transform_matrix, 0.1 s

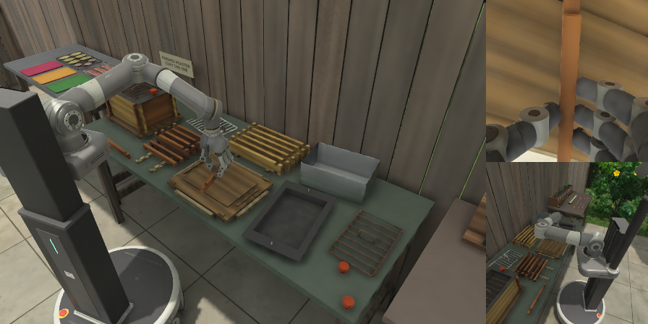R 357 -427 117, 0 -2 -100, -4 -100 2, 9, tips 0 -17 175, 30 15 178, 0 15 178, -30 15 178. Base. Camera -672 -1015 1016, 73 33 -59, 38 -92 -4
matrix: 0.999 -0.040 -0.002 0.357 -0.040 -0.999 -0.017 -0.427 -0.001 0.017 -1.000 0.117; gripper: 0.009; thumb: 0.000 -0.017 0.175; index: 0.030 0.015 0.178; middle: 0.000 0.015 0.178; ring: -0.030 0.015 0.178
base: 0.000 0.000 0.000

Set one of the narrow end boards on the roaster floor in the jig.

matrix: 0.993 -0.119 -0.005 0.345 -0.119 -0.993 -0.029 -0.479 -0.002 0.029 -1.000 0.115; gripper: 0.000; thumb: 0.000 0.008 0.163; index: 0.030 0.000 0.172; middle: 0.000 0.000 0.172; ring: -0.030 0.000 0.172
